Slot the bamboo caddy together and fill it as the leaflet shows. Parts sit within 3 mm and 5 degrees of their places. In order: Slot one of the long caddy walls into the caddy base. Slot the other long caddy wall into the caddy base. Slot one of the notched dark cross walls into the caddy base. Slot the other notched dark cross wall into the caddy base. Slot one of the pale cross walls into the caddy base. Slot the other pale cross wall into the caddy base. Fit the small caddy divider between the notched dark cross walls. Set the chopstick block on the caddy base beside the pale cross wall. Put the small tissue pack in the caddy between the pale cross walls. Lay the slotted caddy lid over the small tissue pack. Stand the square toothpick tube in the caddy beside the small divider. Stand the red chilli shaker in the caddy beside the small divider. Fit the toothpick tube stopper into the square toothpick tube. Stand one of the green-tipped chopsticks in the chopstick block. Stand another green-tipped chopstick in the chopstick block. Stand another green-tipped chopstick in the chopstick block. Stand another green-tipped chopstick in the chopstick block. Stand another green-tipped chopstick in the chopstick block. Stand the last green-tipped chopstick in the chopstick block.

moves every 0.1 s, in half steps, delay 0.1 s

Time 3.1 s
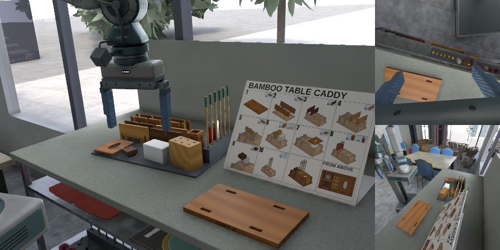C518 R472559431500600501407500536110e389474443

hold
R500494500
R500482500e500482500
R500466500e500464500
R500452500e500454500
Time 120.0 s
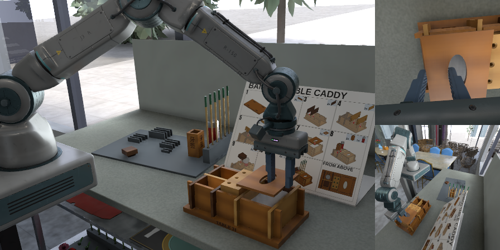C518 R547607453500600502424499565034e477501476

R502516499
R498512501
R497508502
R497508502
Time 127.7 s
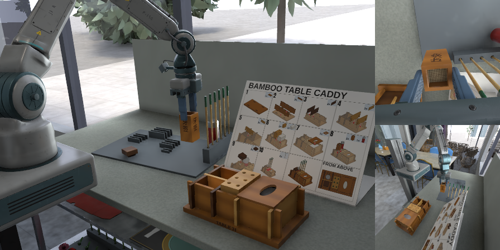C518 R494590539500600501556499583043e425478530

R503494389498506501500
R510494389498506501500
R517496389500506500500
R524496389500506500500
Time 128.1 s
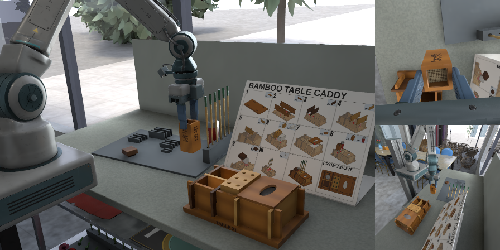C518 R496589515500600501559499580043e429473520

R528496392500506500500
R533494396500506500500
R538494397500506500500e545510470
R538498405498506501500
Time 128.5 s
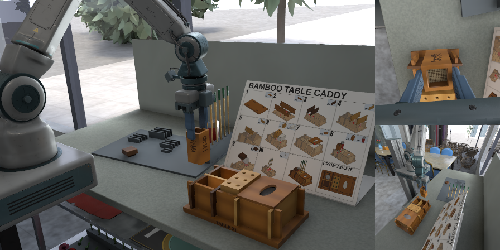C518 R502588492500600502563498578043e437472511

R533504419498506501500
R520516448
R509526476
R503518493
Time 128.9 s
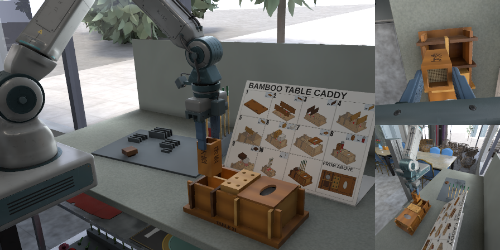C518 R508590477500600501565499576043e446475506

R500506500
hold
hold
R498510501502500499505
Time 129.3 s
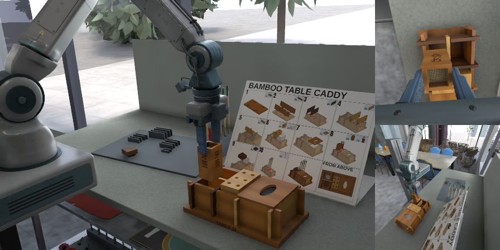C518 R508592477500600501565499576043e448476506

R497522499501498497500
R499522498
R500520500500500500500
R500526500
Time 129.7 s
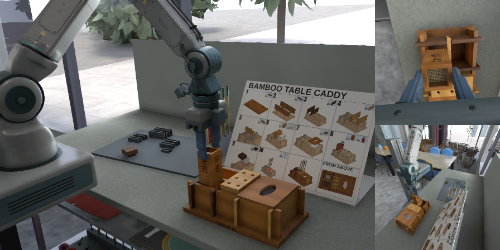C518 R508596477501600502565498576043e449477505

R500538500
R500548500
R500552500
R500550500
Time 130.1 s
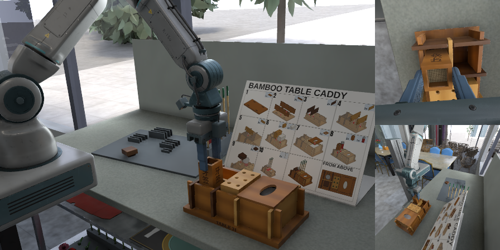C518 R508605477501600502565498576043e454481505

R499542498
R500532500
R498522501
R500510500
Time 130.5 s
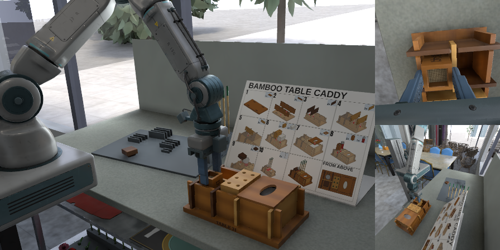C518 R508613477501600502565498576043e459486504

hold
R500506500
hold
R500506500498500501510
R500504500
